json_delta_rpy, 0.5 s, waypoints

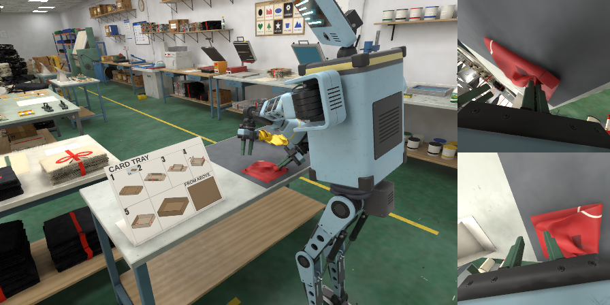R 444 139 901, -12 30 -94, -5 -95 -30, 40. L 308 34 833, 45 64 -62, -88 18 -45, 2. Base. Camera -513 1046 1474, 71 -58 -40, -65 -76 -5

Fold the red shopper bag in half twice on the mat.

{"right": {"position": {"x": 1.0, "y": -0.3, "z": 0.2}}, "left": {"position": {"x": -0.1, "y": 0.8, "z": -0.2}, "rotation": {"roll": 0.1, "pitch": 0.1, "yaw": -0.1}, "grip": 0.11}, "base": {"forward": -0.1, "left": 0.5, "turn_left": 0.0}}
